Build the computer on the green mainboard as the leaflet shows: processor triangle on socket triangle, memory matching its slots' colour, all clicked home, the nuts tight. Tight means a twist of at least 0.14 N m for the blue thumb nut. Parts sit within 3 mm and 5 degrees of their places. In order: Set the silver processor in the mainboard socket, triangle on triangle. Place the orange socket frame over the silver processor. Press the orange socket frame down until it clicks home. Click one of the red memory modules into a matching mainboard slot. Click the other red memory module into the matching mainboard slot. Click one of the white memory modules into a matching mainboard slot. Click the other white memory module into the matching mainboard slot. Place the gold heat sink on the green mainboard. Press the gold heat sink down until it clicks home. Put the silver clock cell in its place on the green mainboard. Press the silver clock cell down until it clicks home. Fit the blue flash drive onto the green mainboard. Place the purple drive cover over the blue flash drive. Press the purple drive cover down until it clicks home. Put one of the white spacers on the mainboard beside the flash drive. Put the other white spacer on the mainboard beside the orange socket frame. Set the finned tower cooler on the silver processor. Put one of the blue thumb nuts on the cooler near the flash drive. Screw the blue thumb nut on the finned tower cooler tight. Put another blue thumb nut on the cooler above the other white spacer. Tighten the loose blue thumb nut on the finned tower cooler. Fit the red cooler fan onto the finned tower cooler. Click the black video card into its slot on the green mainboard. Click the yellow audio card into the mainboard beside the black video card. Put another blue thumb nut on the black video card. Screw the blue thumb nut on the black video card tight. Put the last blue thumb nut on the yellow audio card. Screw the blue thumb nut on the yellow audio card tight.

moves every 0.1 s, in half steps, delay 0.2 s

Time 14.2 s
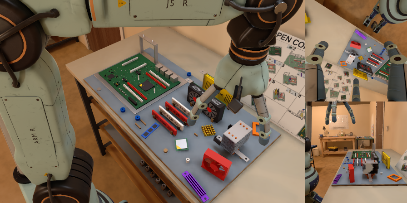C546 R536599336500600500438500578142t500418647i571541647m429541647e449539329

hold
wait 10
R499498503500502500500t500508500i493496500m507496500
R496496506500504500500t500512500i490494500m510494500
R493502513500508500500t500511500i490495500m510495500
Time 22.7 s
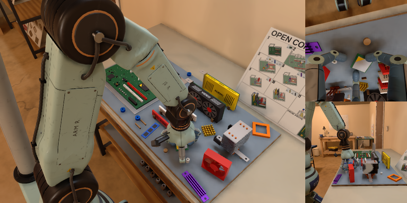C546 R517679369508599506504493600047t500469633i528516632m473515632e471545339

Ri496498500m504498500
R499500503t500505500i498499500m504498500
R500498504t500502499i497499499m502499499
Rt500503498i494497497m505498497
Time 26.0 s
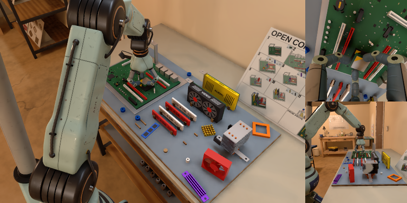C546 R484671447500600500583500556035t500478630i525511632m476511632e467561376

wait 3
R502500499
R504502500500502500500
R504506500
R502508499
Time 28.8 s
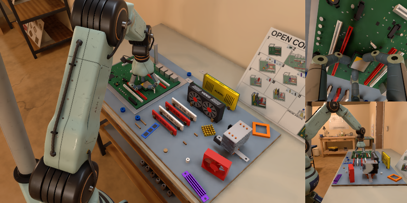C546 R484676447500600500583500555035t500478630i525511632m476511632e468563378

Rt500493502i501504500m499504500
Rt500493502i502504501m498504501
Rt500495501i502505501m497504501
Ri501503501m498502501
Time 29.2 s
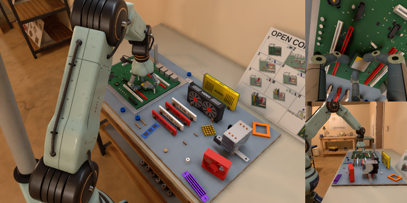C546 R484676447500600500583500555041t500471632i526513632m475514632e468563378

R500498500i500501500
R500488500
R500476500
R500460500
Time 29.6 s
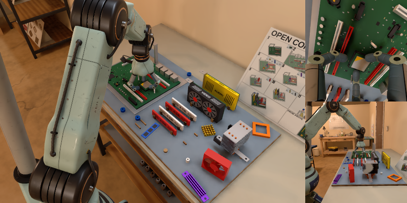C546 R484675447500600500583500555046t500469632i527516633m473516633e468563377

R500448500
R500454500
R500474500
R500488500
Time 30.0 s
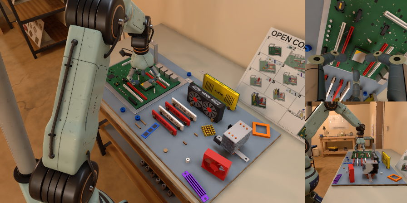C546 R484665447500600500583500555046t500469632i527516633m473516633e467559373

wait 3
Rt500498502i502501502m498501502
Rt500488510i511506510m489506510
Rt500474515i527515515m473515515
Rt500457512i536520512m464520512
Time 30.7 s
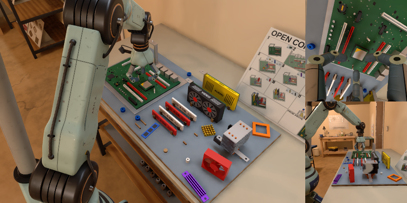C546 R484664447500600500583500555053t500466636i530518636m470517636e467559373

Rt500465505i532518504m468518504
Rt500476499i520511499m480511499
Ri509505498m491505498
hold
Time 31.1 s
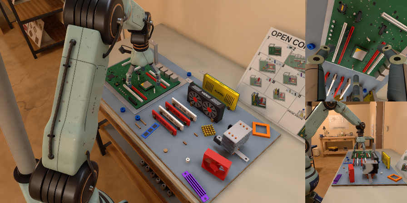C546 R484664447500600500583500555135t500425648i566538648m434538648e467559373

hold
R516484492500498500500t500512500i490494500m510495500
R535468480500496500500
R562458464500492500500t500510499i490495499m509495499
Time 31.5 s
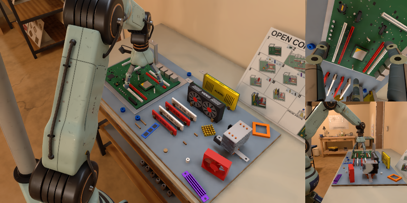C546 R485664447500600500583500555142t500419647i571540647m429540647e467558372

R586454452500486500500t500506499i491495499m509495499
R600454445500480500500t500505500i490495500m509494500
R602456444499474498500t500505500i489494500m510494500
R602464444499468498500t500506500i489494500m511494500
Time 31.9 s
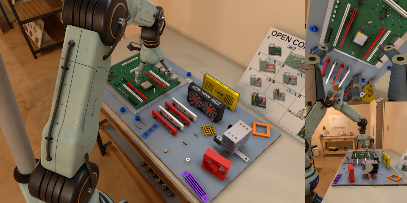C546 R500654438500600501578500562116t500433647i556533646m443533647e471554364

R600474445499464498500t500507500i490494500m510494500
R602482444497456499500t500508500i496497500m504498500
R600488445497450499500t500508500i496497500m504497500
R602494444499444498500t500509500m504498500
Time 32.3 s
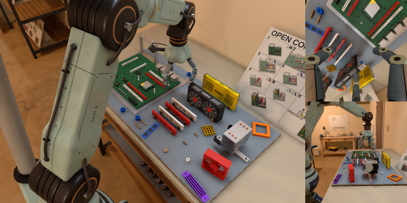C546 R525647424499600500556500583090t500442647i544525647m456526647e477554358

R601500442499440498500t500504500i499500500m501500500
R601506442499432498500t500506499i487493498m512493498
R600510445499426498500t500504500i499500500m501499500
R600518445499420498500t500512499i487492498m514492498
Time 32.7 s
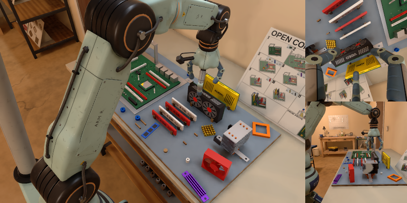C546 R547646411499600500513500599079t500450647i540523646m460524646e486557356

R600524445501416497500t500501500i505503501m496502501
R602534444500410496500
R600542445498406496500
R594552447499404498500
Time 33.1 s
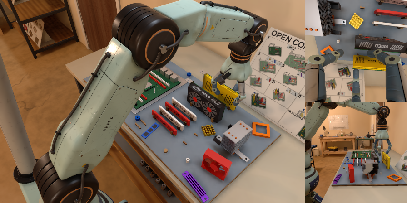C546 R567650400499600501459499591067t500456646i535520646m465520646e498565355

R586558454499408498500
R567560464499426498500m499501500
R545556475501448497500
R525544487501470497500
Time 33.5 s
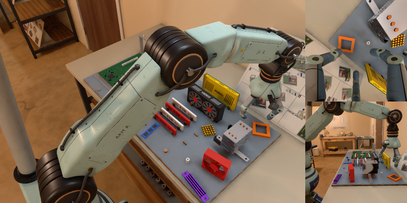C546 R586662389499600500410499545077t500453646i540523647m460523647e512578354

R509528495
R501514502499498498500
hold
hold
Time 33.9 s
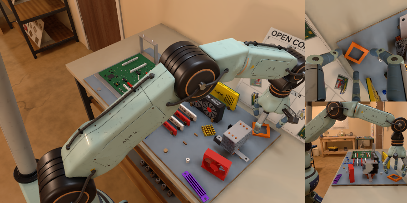C546 R591670386500600500404500527078t500453646i540524647m459523647e515582354

hold
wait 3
R499502498
R496506497
R495508498
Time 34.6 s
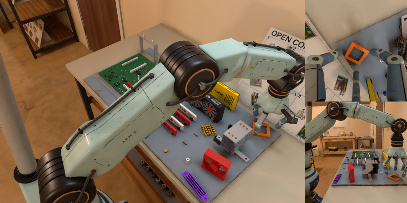C546 R591670387500600500404500527078t500453646i540524647m459523647e514582354

R496510500500502500500
R500510500
R500512500
R500512500
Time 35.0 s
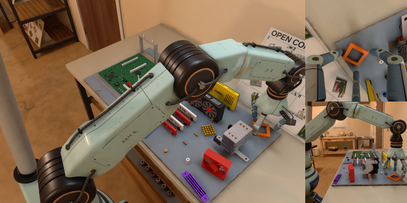C546 R590672386500600500404500528078t500453646i540524647m459523647e514582354

R500510500
R500510500
R500512500
R500512500
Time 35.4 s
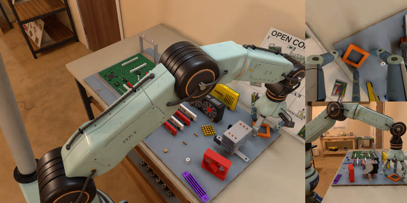C546 R590675386500600500404500528078t500453646i540524647m459523647e515583354

hold
R500504500
hold
R500504500
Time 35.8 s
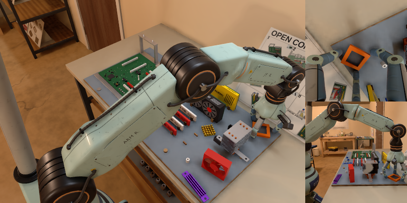C546 R590676386500600500404500528078t500453646i540524647m459523647e515583354

hold
R500504500
R500500500
hold
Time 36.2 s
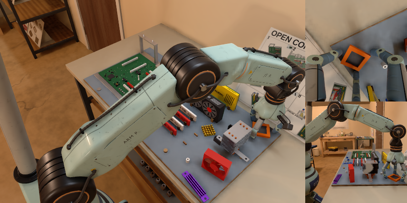C546 R590677386500600500404500528078t500453646i541524647m459523647e515584354

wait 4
Rt500505500i496497500m504497500
hold
Rt500505500i496497500m504497500
Rt500505500i495498500m505498500
Rt500505500i495498500m505498500
Rt500503500i496498499m504498499
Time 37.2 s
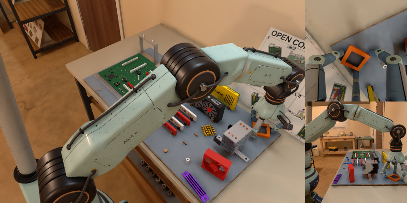C546 R590677386500600500404500528069t500458646i537521647m463521647e515583354

Rt500505499i491495498m509495498
R500502500t500508498i486492496m513493496
R500504500i487493497
R500504500t500508498
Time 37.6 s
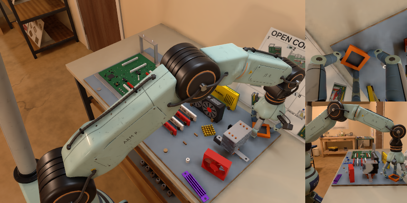C546 R590677386500600500404500528062t500462646i535519646m466519646e515583354

hold
Ri487495497
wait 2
R498476501
R492450506500506500500m513496497
R470430520502520499500
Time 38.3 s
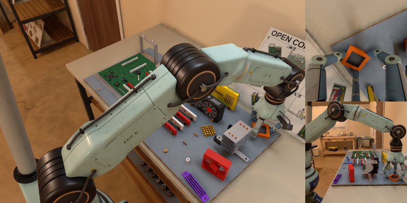C546 R590677386500600500404500528061t500463646i535519646m466518646e515583354

R443424534500534500500
R422422544500544500500
R406424554501554502500
R402436559501558502500
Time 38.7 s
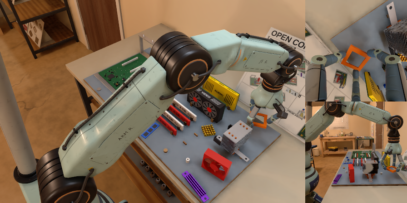C546 R581661392501600500411501545061t500463646i535519646m466519646e505571355

R402448559499560503500
R404462558499560503500
R402474559501560502500t500506499i486496497m513496497
R402486559501558502500
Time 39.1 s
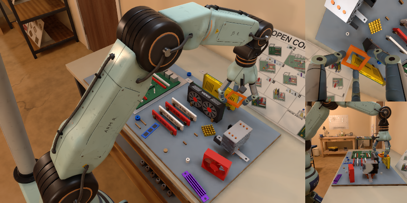C546 R560648404501600500439501579061t500463646i535519646m466519646e491560356

R402494559502558504500
R404502558502558504500
R404506558501558502500
R402516559501560502500
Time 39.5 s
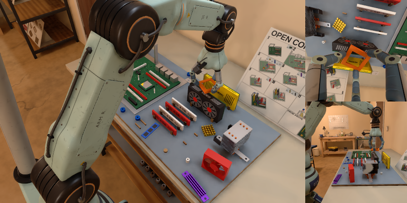C546 R536646419501600500485500599061t500464646i535519646m466519646e481555357

R402524559501560502500
R402532559501560502500
R404542558501558502500
R406550557501558502500
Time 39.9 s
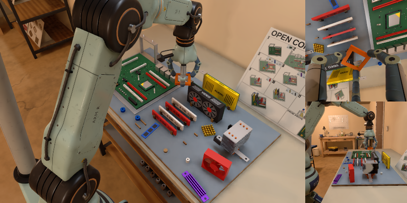C546 R514651432501600500530500595061t500464646i535519646m466519646e474555362

R406554557502558504500i486496497m514497497
R412554552501554502500
R426548544503546501500
R453536531503530501500
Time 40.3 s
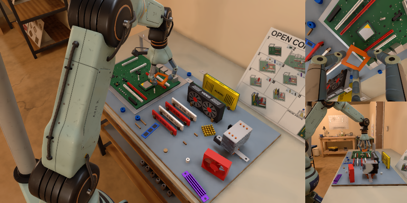C546 R494662444501600499567500574061t500464646i535519646m466519646e470559371

R471526517501518502500
R487512509501508502500
hold
hold
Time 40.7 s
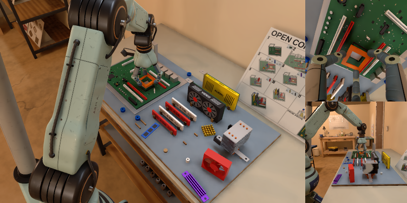C546 R486668449500600500578500563061t500464646i535520646m466520646e468561376

hold
hold
hold
Rt500504499i485497497
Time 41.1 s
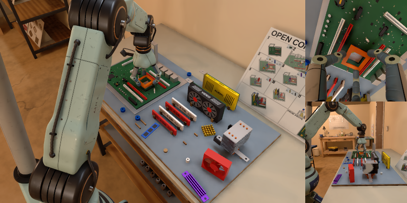C546 R487668449500600500578500563061t500464646i535520646m466520646e468561376

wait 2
R500500500500502500500
R503502501500504500500
R503506501
R503510501500502500500
R500510500m514497497
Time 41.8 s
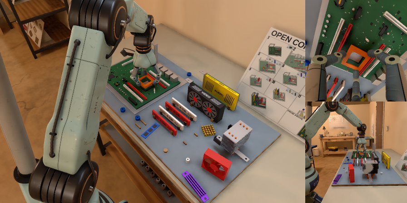C546 R487668449500600500579500562061t500464646i535520646m466520646e468562376

R500510500
R500512500
R500512500
R500512500
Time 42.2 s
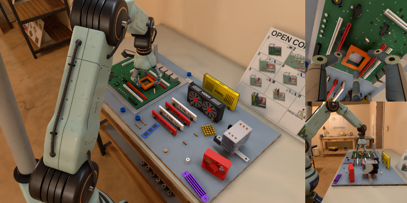C546 R487670449500600500579500561061t500464646i535520646m466520646e469563377

R500512500
R500510500
R500506500
R500504500i485497497
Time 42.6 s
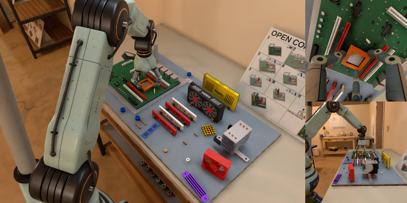C546 R487673449500600500579500561061t500464646i535520646m466520646e469564378

R500504500
R500506500
R500506500t500503499
R500500500m514497497
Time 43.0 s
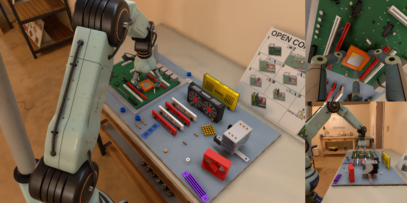C546 R487674449500600500579500561061t500464646i535520646m466520646e469564378

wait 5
Ri487496497m513496497
Rt500501500i493498499m507499499
Rt500499500i500501500m500501500
Rt500498500i502501500m498501500
Rt500496500i503502500m497502500
Rt500491500i506503500m494503500
Rm494503500
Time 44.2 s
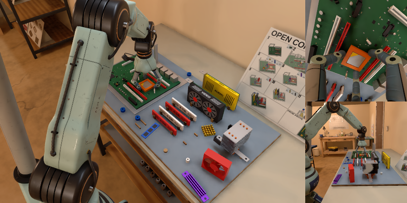C546 R487674449500600500579500561066t500462646i537522646m463521646e469564378

Ri503501500m494503500
R499500498t500495501m499501500
R499498498t500494501
R499494498t500493501
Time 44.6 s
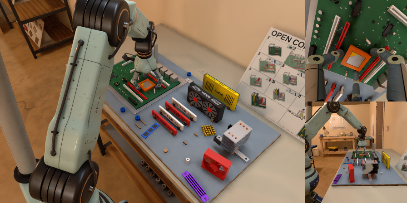C546 R487674449500600500579500561076t500457646i541524646m458524646e469564378

R499490498t500493501
R497486499t500493501
R497490499t500494501
Rt500498500
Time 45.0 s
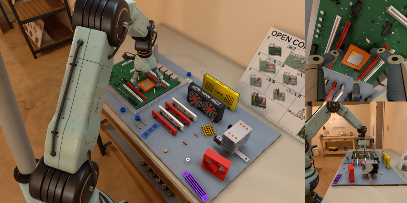C546 R487672449500600500579500561079t500452647i541524646m459524646e469563377

R500498500t500502500
Rt500503499
Rt500501500i499500500m501499500
Rt500512500i490494500m510494500
Rt500512500
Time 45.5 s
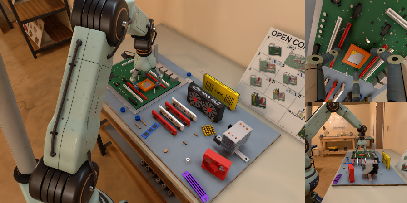C546 R487671449500600500579500561079t500452647i541524646m459524646e469563377

R499502498t500512500i490494500m510494500
Rt500513500i489494500m510494500
Rt500508500i493496500m507496500
R500502500t500504498i492496497m507496497
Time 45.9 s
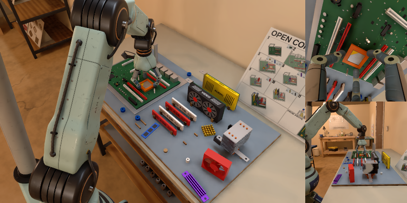C546 R487671449500600500579500561054t500467647i532518647m469518647e469563377

Rt500501498i491496496m509496497
Rt500501498i489495496m510496496
R497502499t500502499i490496497m510496497
R498502501t500502499i495497499m510495497
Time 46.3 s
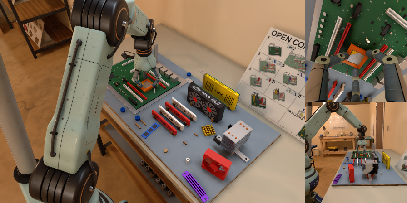C546 R487672449500600500579500561046t500471645i527515645m470516646e469563377

Rt500503499i496498498m511494496
Rt500503499i496498499m512494496
Rt500503499i496498498m513494495
Rt500503499m514493495
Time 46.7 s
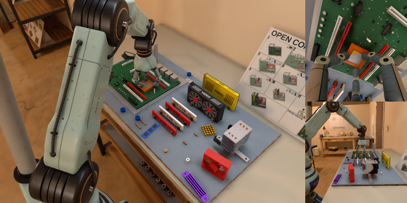C546 R487672448500600500579500561037t500475644i519511643m472515646e469563377

Rt500503499i497498499m515493495
Rt500503499i497498499m516492494
R495502503t500503499i496498499m516492494
R495506503i496498498m517491493
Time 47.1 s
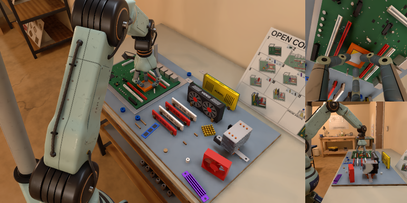C546 R487672448500600500579500561031t500478643i515509641m472515645e469563377

R493508504t500503499i497498498m518490492
R493510504i497498498m519490492
R493512504t500503499i497498499m520490492
R493514504i497498499m521489491
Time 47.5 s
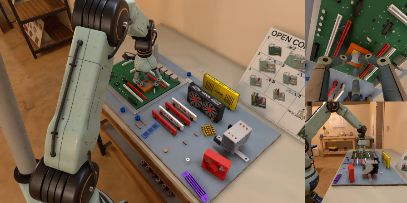C546 R488672448501600500579499561026t500481642i511507639m473515645e469563377

R493514504t500503499i497498499m521489491
R492518506t500502499i497498498m522488490
R492520506t500502499m523488490
R491520505m522488491
